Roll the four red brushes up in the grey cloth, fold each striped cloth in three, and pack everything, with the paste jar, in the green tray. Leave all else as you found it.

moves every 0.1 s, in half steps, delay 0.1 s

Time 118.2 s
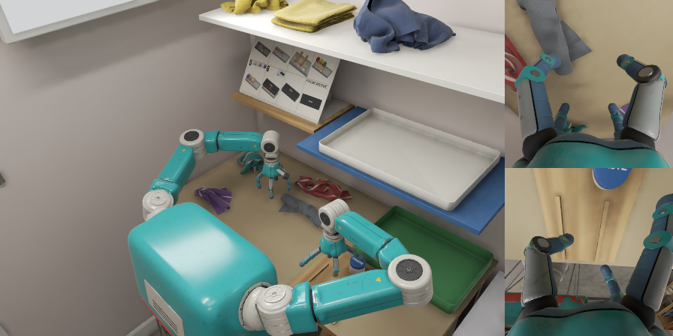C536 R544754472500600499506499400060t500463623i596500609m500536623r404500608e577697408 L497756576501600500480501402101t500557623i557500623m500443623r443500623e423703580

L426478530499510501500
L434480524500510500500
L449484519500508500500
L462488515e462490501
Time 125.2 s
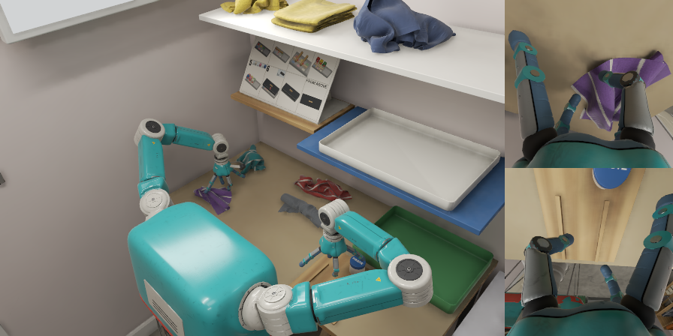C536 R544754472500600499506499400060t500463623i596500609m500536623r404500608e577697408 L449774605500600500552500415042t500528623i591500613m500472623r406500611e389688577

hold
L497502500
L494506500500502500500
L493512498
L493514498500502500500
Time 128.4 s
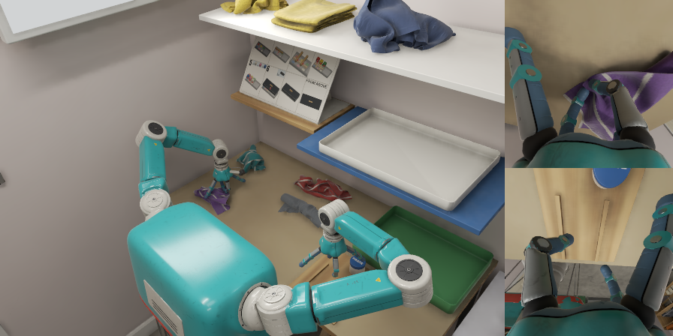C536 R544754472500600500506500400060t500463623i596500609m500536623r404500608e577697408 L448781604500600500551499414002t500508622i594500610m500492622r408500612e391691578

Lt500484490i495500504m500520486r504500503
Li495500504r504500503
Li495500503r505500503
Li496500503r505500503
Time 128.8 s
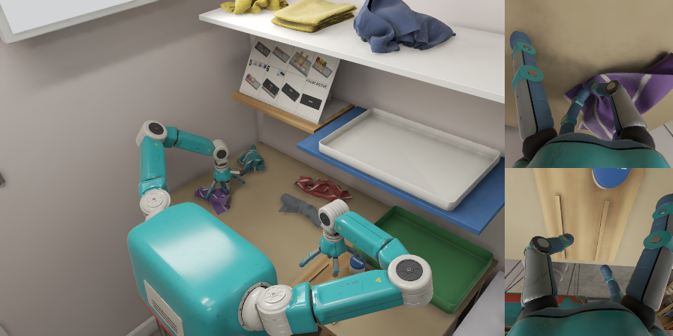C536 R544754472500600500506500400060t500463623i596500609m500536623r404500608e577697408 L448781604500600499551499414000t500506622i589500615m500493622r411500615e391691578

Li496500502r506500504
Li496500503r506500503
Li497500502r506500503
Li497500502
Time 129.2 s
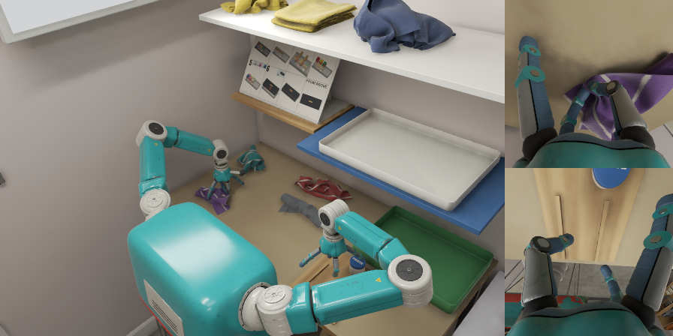C536 R544754472500600500506500400060t500463623i596500609m500536623r404500608e577697408 L448781604500600499551499414000t500506622i584500618m500493622r418500619e391691578

Li501500499r506500503
hold
hold
Lr504500502
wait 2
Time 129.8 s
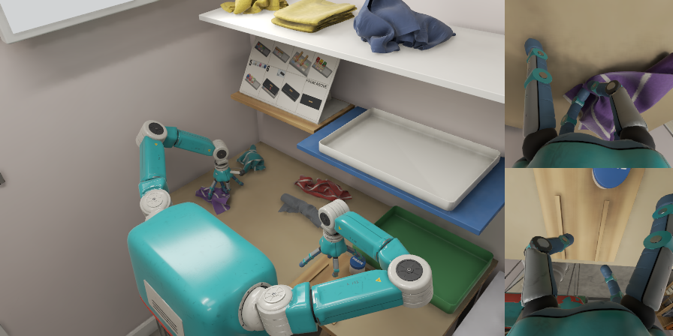C536 R544754472500600500506500400060t500463623i596500609m500536623r404500608e577697408 L448781604500600499551499414000t500506622i581500620m500493622r422500621e391691578

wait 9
L497486500
L499462499
L502434493
L505416485
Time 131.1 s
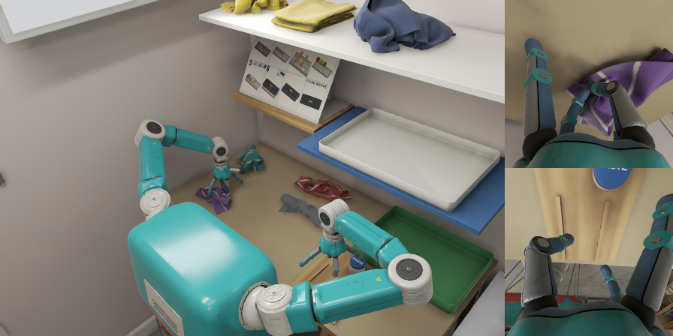C536 R544754472500600499506499400060t500463623i596500609m500536623r404500608e577697408 L448774604500600499551500414000t500506622i581500620m500493622r424500622e388689576

L509416475
L515420466500496500500
L518422461
L519422457500496500500e499472487
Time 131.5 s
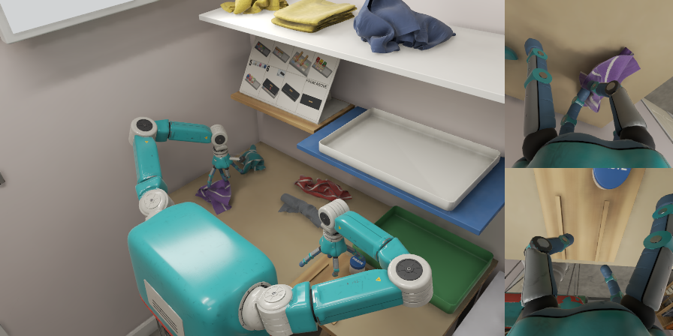C536 R544754472500600499506499400060t500463623i596500609m500536623r404500608e577697408 L451756597500600500553500415000t500506622i581500620m500493622r425500622e384684573

L519424457500494500500e504470487
L522426457500494500500
L522426457500496500500
L519426457499496501500
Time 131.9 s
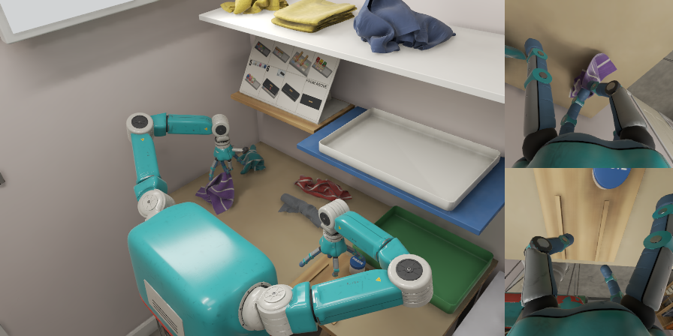C536 R544754472500600499506499400060t500463623i596500609m500536623r404500608e577697408 L456740588501600500556500417000t500506622i581500620m500493622r425500622e385678571

L519424457499494501500
L521424458500494500500
L521424458500496500500e519468485
L519426457500496500500e519464482
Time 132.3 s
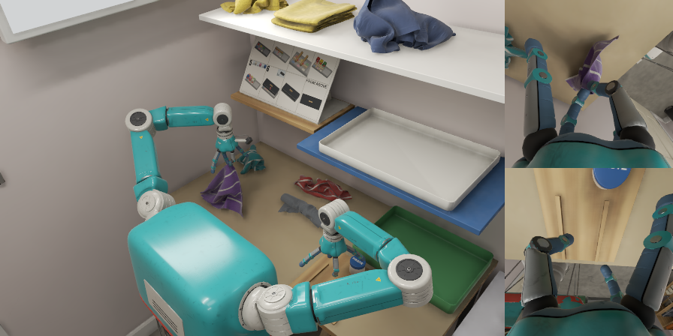C536 R544754472500600499506499400060t500463623i596500609m500536623r404500608e577697408 L460724578500600500559500420000t500506622i581500620m500493622r425500622e388672568

L522426454500494500500
L526430452500494500500
L532440447500496500500
L539450440500496500500
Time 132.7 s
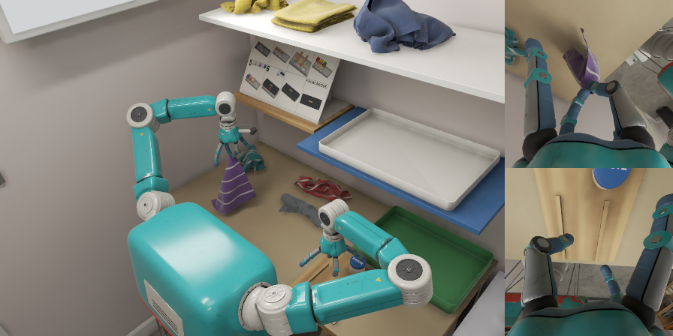C536 R544754472500600499506499400060t500463623i596500609m500536623r404500608e577697408 L467710568500600500562500422000t500506622i581500620m500493622r425500622e394664565

L544458436500494500500
L547466433e550466474
L548468434500496500500e551466470
L548468434500494500500e553468471
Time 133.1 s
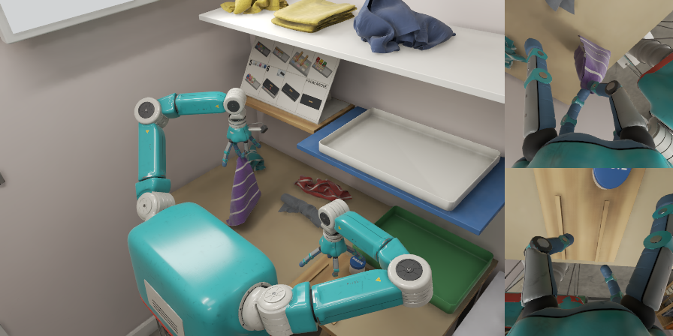C536 R544754472500600499506499400060t500463623i596500609m500536623r404500608e577697408 L477702553500600500565500424000t500506622i581500620m500493622r425500622e405657559

L548468434e553472468
L548468434500496500500e553474466
L542470440500496500500e547480468
L536474448499496499500e539484471
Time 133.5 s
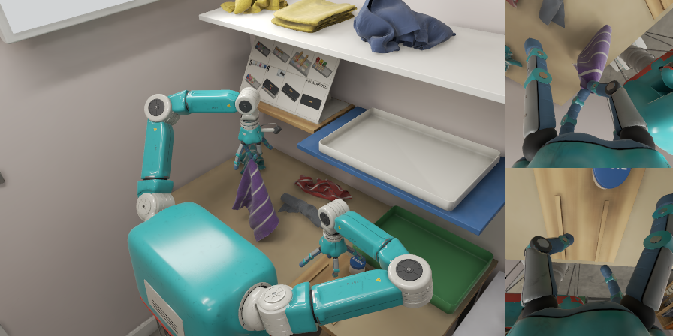C536 R544754472500600500506499400060t500463623i596500609m500536623r404500608e577697408 L488696540500600500568500426000t500506622i581500620m500493622r425500622e416651552

L526480461
L516486473500498500500
L507492487
L501496496
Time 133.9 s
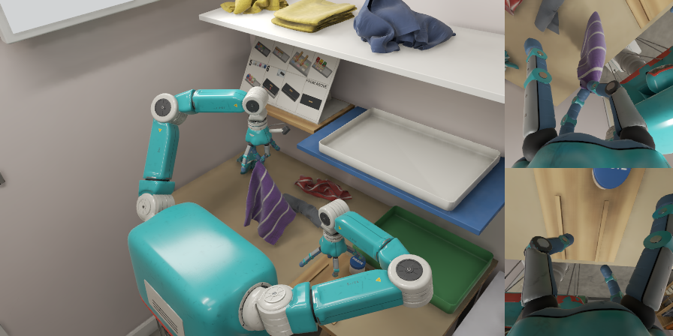C536 R544754472500600499506499400060t500463623i596500609m500536623r404500608e577697408 L492693534500600500569500428000t500506622i581500620m500493622r425500622e421650549

Li503500498
hold
hold
hold
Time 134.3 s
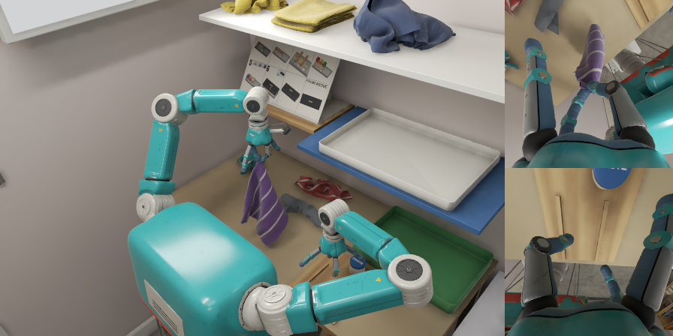C536 R544754472500600500506499400060t500463623i596500609m500536623r404500608e577697408 L492693534500600500569500428000t500506622i581500620m500493622r425500622e421650549

hold
hold
hold
hold
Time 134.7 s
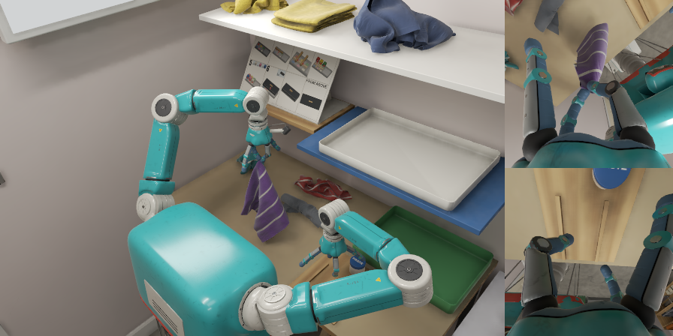C536 R544754472500600499506499400060t500463623i596500609m500536623r404500608e577697408 L492693534500600500569500428000t500506622i581500620m500493622r425500622e421650549

hold
hold
hold
hold
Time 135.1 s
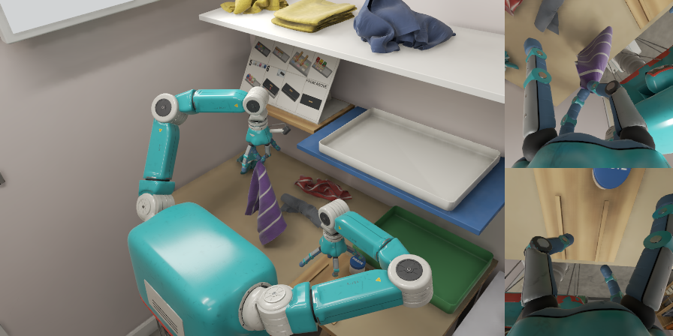C536 R544754472500600499506499400060t500463623i596500609m500536623r404500608e577697408 L492693534500600500569500428000t500506622i581500620m500493622r425500622e421650549

hold
hold
hold
hold
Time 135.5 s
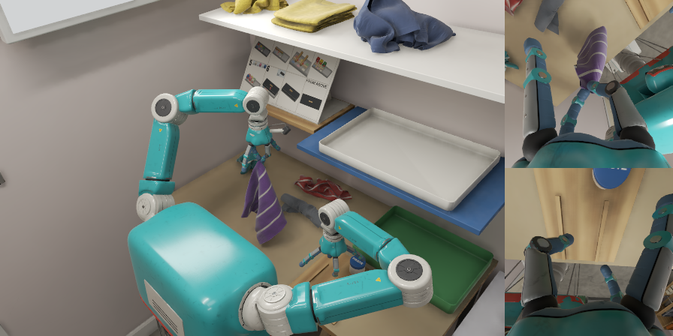C536 R544754472500600499506499400060t500463623i596500609m500536623r404500608e577697408 L492693534500600500569500428000t500506622i582500620m500493622r425500622e421650549

hold
hold
hold
hold
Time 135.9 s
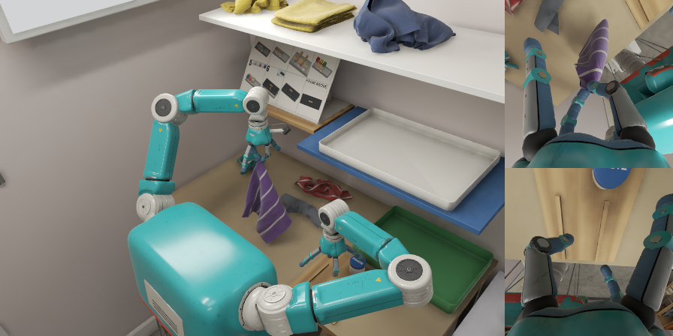C536 R544754472500600499506499400060t500463623i596500609m500536623r404500608e577697408 L492693534500600500569500428000t500506622i582500620m500493622r425500622e421650549

hold
hold
hold
hold
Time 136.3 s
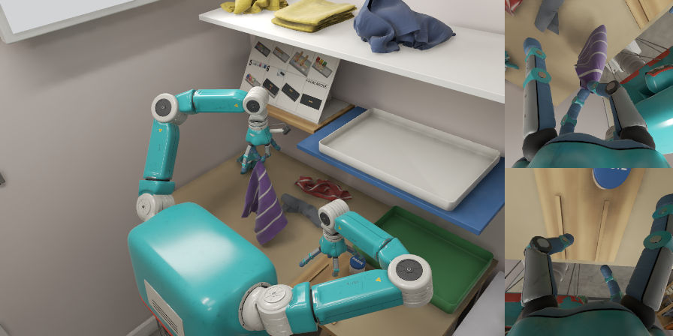C536 R544754472500600499506499400060t500463623i596500609m500536623r404500608e577697408 L492693534500600500569500428000t500506622i582500619m500493622r425500622e421650549

hold
hold
hold
hold
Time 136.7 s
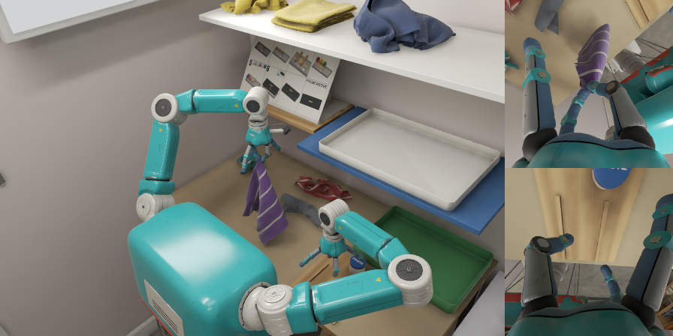C536 R544754472500600499506499400060t500463623i596500609m500536623r404500608e577697408 L492693534500600500569500428000t500506622i582500619m500493622r425500622e421650549

hold
hold
hold
hold
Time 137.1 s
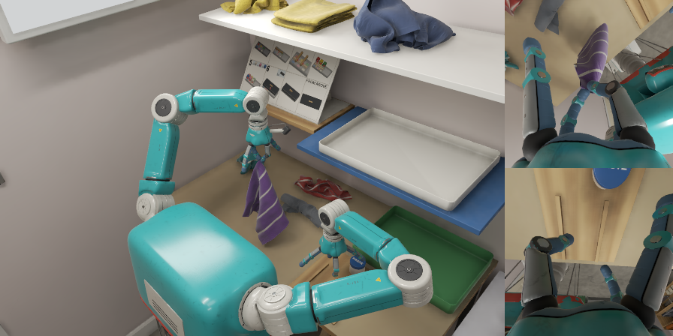C536 R544754472500600499506499400060t500463623i596500609m500536623r404500608e577697408 L492693534500600500569500428000t500506622i582500619m500493622r425500622e421650549

hold
hold
hold
hold
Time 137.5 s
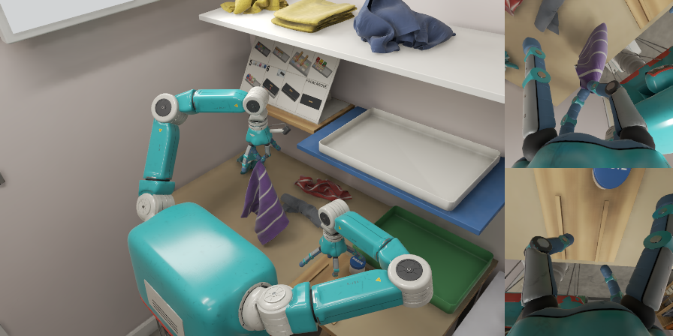C536 R544754472500600499506499400060t500463623i596500609m500536623r404500608e577697408 L492693534500600500569500428000t500506622i582500619m500493622r425500622e421650549

hold
hold
hold
hold
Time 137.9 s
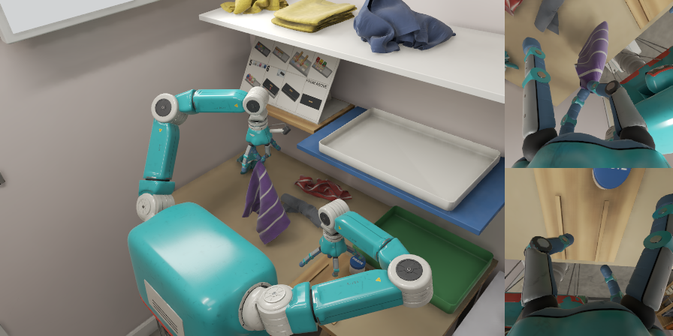C536 R544754472500600499506499400060t500463623i596500609m500536623r404500608e577697408 L492693534500600500569500428000t500506622i582500619m500493622r425500622e421650549

hold
hold
hold
hold
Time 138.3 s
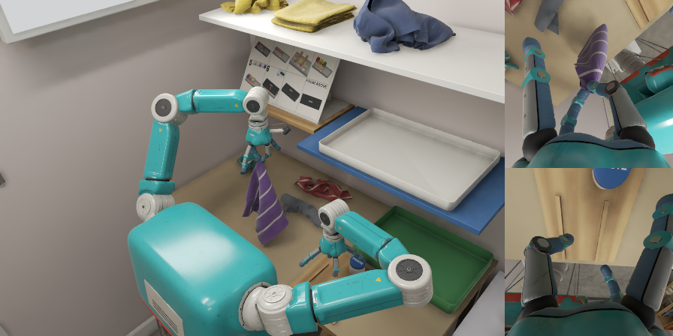C536 R544754472500600499506499400060t500463623i596500609m500536623r404500608e577697408 L492693534500600500569500428000t500506622i582500619m500493622r425500622e421650549

hold
hold
hold
hold
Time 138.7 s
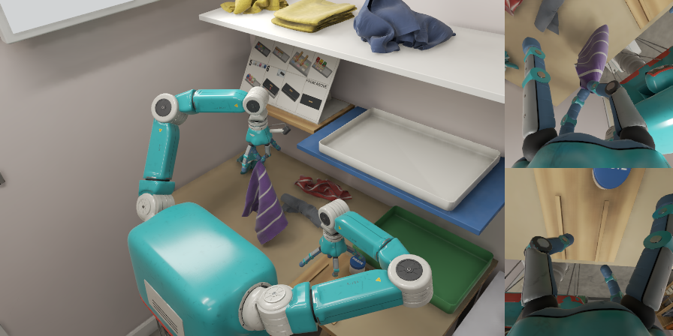C536 R544754472500600499506499400060t500463623i596500609m500536623r404500608e577697408 L492693534500600500569500428000t500506622i583500619m500493622r425500622e421650549

hold
hold
hold
hold
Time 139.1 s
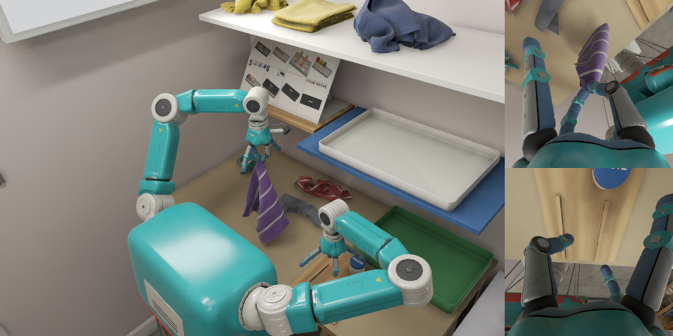C536 R544754472500600499506499400060t500463623i596500609m500536623r404500608e577697408 L492693534500600500569500428000t500506622i583500619m500493622r425500622e421650549

hold
hold
hold
hold
hold
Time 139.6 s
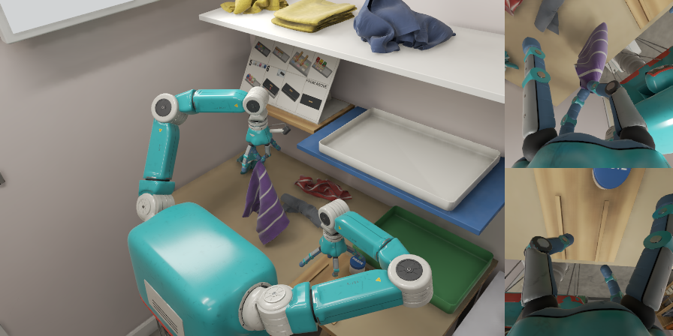C536 R544754472500600499506499400060t500463623i596500609m500536623r404500608e577697408 L492693534500600500569500428000t500506622i583500619m500493622r425500622e421650549

hold
hold
hold
R496496501503502503500t500503500m500497500 L499496499500492500500
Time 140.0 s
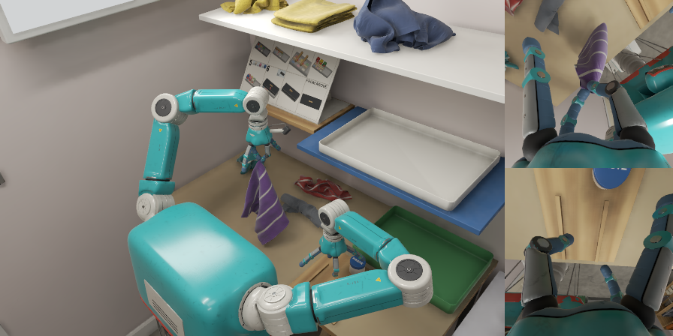C536 R544754472500600499506499400060t500463623i596500609m500536623r404500608e577697408 L492693534500600500569500428000t500506622i583500619m500493622r425500622e421650549

R494492506506506506500t500510500m500490500 L499496499500482500500
R490490510505510509500t500504499i500500501m500493499r501500501 L500496500500474500500
R487488512505512509500t500502500i501500500m500498500r499500500 L500498500500468500500
R487488512507512510500t500502500m500498500 L500498500500466500500
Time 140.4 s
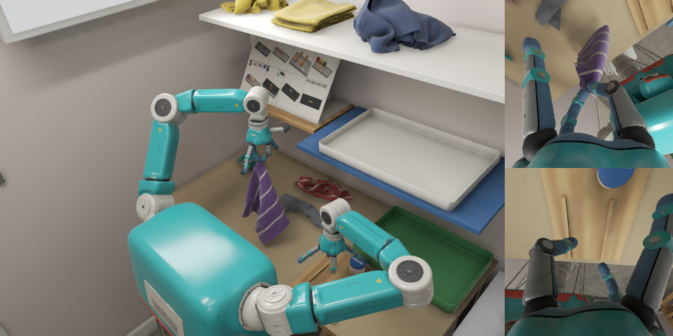C536 R542753474495600503499503400047t500469623i596500608m500530622r404500608e577697408 L493693534500600500581500441000t500506622i583500619m500493622r425500622e421649548

R487488512508512511500t500509498i497500502m500489497r503500502 L500496500500466500500
R487488510507512510500t500502500i499500500m500498500r501500500 L501496499500466500500e497488486
R487488512507512510500t500503499m500495499r499500499 L500496500500464500500
R487488512508512511500t500508497i501500499m500488496r499500499 L500496500501464501500
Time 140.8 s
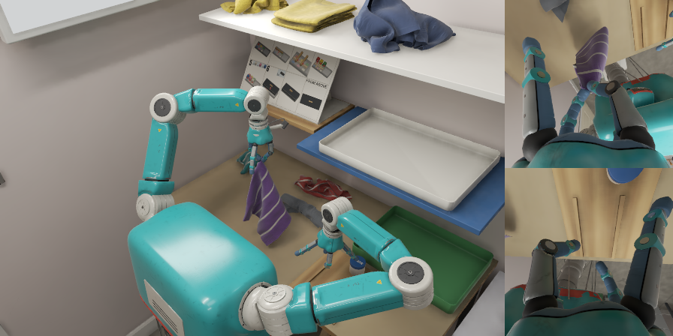C536 R539751477487599510490508401038t500473622i592500612m500525622r407500612e577698407 L493693534500600499594499465000t500506622i583500619m500493621r425500622e421647545

R487488512508512511500t500501500i504500497m500499500r497500497 L500496500501466501500
R488490511507512510500t500505499i502500498m500493498r499500499 L500496500500466500500
R486488511507512510500t500495502i505500495m500508503r497500497 L500498500500466500500
R486488511507512510500t500496502i503500497 L500498500500466500500
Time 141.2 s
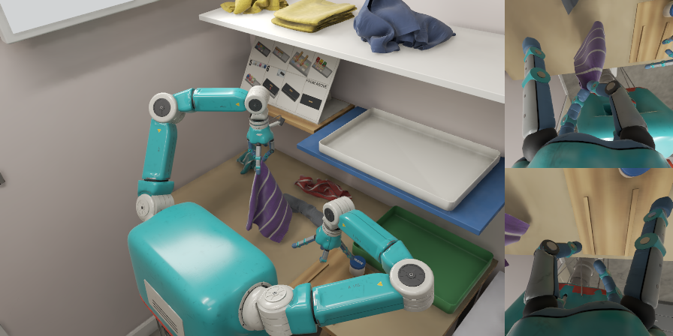C536 R536749480480597516480512403028t500478621i592500612m500519621r408500612e577698406 L493693534500600500600500491000t500506622i583500619m500493621r425500622e421646543

R488488511507512510500 L500496500500466500500
R487488512505512511500 L500496500500466500500e501502501
R487488512507512513500 L500496500500464500500
R487490512508512511500 L500496500500464500500
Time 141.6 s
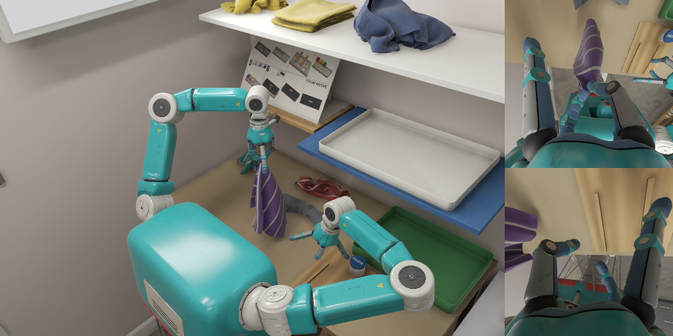C536 R533747483474594523470515406039t500474623i592500612m500526623r408500613e578699405 L494693535500600499599500517000t500506622i583500619m500493621r425500622e421646543

R487490510507514510500 L501496499501466501500
R486488511507514510500 L500496500501466501500e503500500
R487488512507512510500 L499496501500466500500e503506509
R487490512507512510500 L499498501500466500500
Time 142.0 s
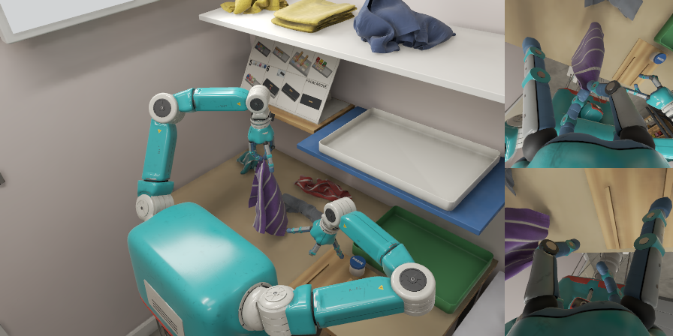C536 R530745486469590531459517410039t500474623i592500612m500526623r408500613e578700404 L494692535500600500591500542000t500506622i583500619m500493621r425500622e421645543

R486488511507512510500 L500498500500466500500
R486488511508512511500 L501496499500466500500e503500500
R486488511508512511500 L500496500500466500500e503504506
R487490512507512510500 L500498500500464500500
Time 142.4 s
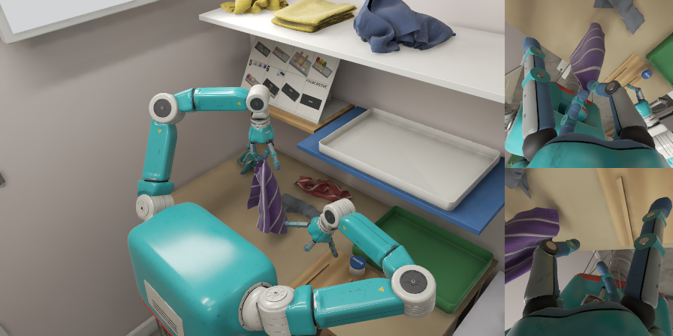C536 R527743489465585539450518415039t500474623i592500612m500526623r408500613e578700403 L494692535500600500576500565000t500506622i583500619m500493621r425500622e422646543

R487490512507512510500 L500498500500464500500
R486490511508512511500 L500496500501466501500e503500500
R484490512508510511500 L500496500501466501500e504506507
R484492515507508513500 L500496500500466500500
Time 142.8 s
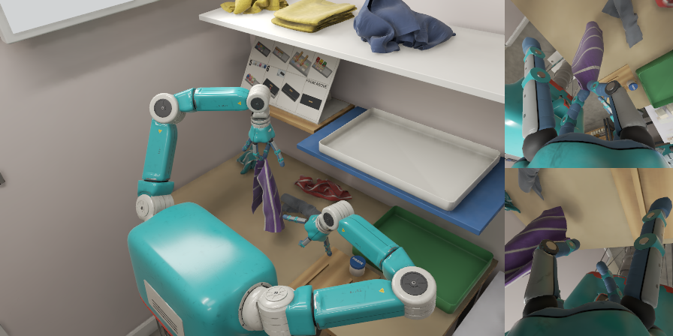C536 R524741492462580547441518421039t500474623i592500612m500526623r408500613e578701403 L495692536500600500556500583000t500506622i583500619m500493621r425500622e422646543

R483494517508508514500 L500496500500466500500
R483496517508508514500 L500496500500466500500
R483498517508506514500 L500498500500464500500e501500501
R483498519510506513500 L501496501500464500500
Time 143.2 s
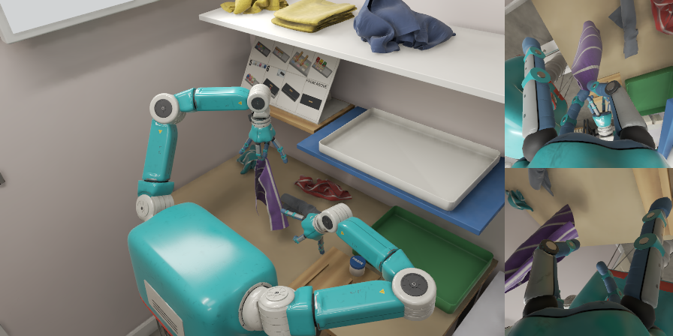C536 R521740496456572553435515425039t500474623i592500612m500526623r408500613e578704404 L495692536500600500533500595000t500506622i583500619m500493621r425500622e422645542

R481498518510506513500 L501496501500466500500e503502503
R483498517508506514500 L500496500500466500500
R481496518508506514500 L500498500500466500500e501502501
R481496518508506514500e500510508 L500498500500466500500e503504506
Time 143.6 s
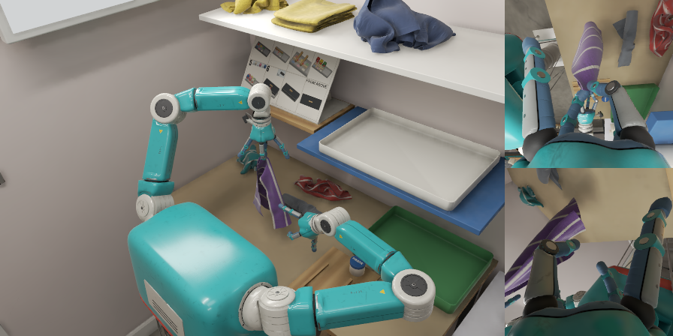C536 R517740501451564560430513429039t500474623i592500612m500526623r408500613e579708406 L495692536500600500507500600000t500506622i583500619m500493621r425500622e423646542

R483498517508506514500e501510507 L500498500501466501500
R481498518508506514500 L500496500501466501500
R481498518510506516500 L499496499500466500500
R483496517510506516500 L500496500500466500500e500500503
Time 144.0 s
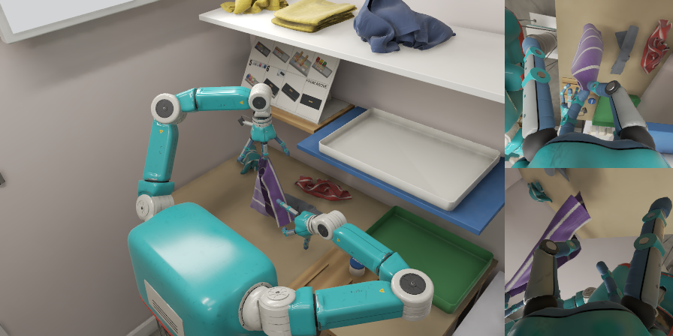C536 R513740505447554566426509433039t500474623i592500612m500526623r408500613e579711408 L496692537500600500481500598000t500506622i583500619m500493621r425500622e423645541

R483496517508506514500 L500496500500466500500
R484498515508506511500 L500498500500468500500e501502504
R484498512507506510500 L500498500500472500500
R489496508505504509500 L500496500500480500500
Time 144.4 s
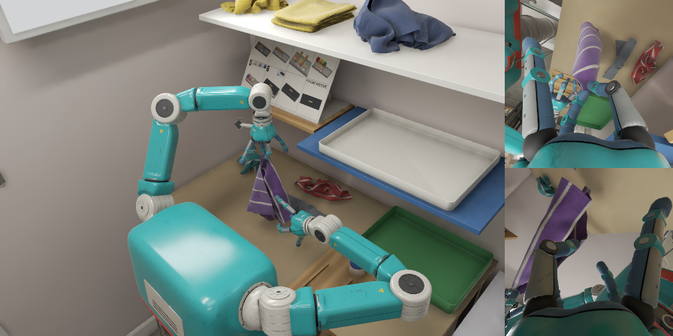C536 R509740508446545571422505437039t500474623i592500612m500526623r408500613e579714411 L496692537500600500458500591000t500506622i583500619m500493621r425500622e423645542

R493496507503502506500 L499496499500488500500
L499498499500494500500
L499498499
hold
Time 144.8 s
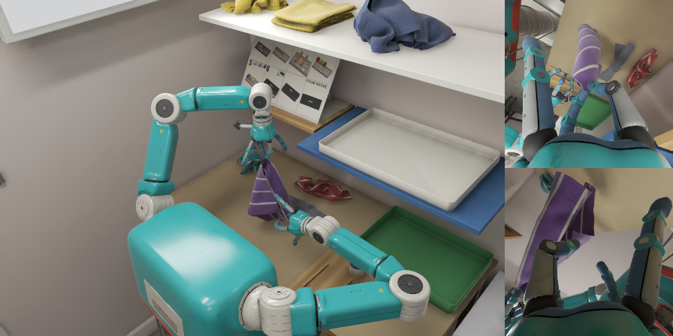C536 R509739510445543572422504438039t500474623i592500612m500526623r408500613e579715412 L496692537500600499452501588000t500506622i583500619m500493621r425500622e423645541

hold
hold
hold
hold
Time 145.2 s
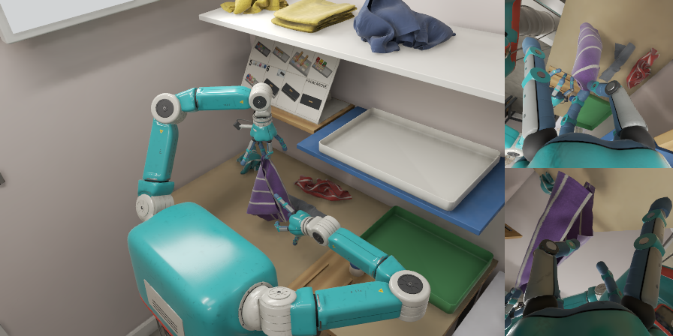C536 R509739510445543572422504438039t500474623i592500612m500526623r408500613e579715412 L496692537500600500452501588000t500506622i583500619m500493621r425500622e423645541

hold
hold
hold
hold
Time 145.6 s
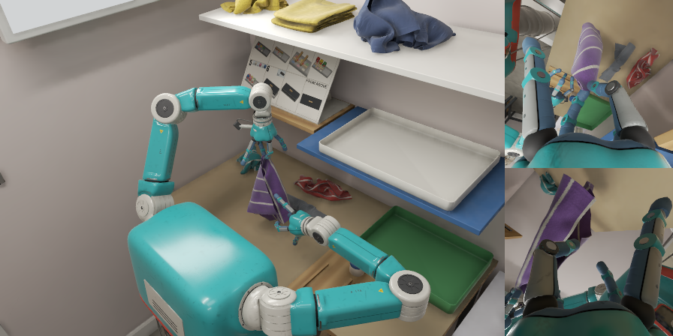C536 R509739509445543572422504438039t500474623i592500612m500526623r408500613e579715412 L496692537500600500452500588000t500506622i583500619m500493621r425500622e423645541

hold
hold
hold
hold
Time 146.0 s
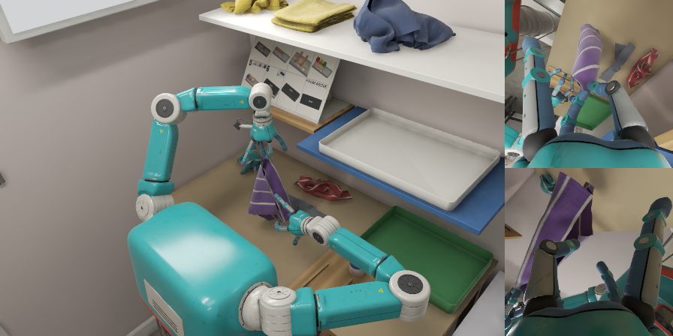C536 R509739509445543572422504438039t500474623i592500612m500526623r408500613e579715412 L496692537500600500452500588000t500506622i583500619m500493621r425500622e423645541

hold
hold
hold
hold
